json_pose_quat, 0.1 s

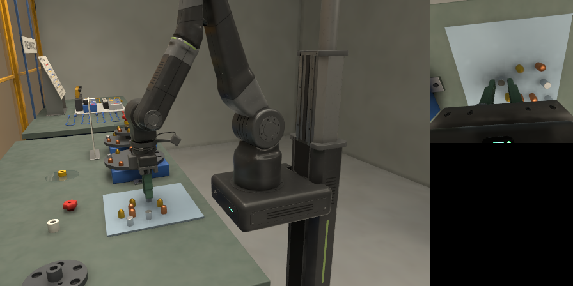R 392 -19 37, 0 0 -100, 0 100 0, 26. Base. Camera 503 847 417, -33 -90 -27, -94 34 -2
{"arm": {"position": [0.392, -0.019, 0.037], "rotation": [0.001, 0.000, -1.000, 0.000], "gripper": 0.026}, "base": [0.000, 0.000, 0.000]}

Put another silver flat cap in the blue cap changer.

{"arm": {"position": [0.392, -0.019, 0.028]}}
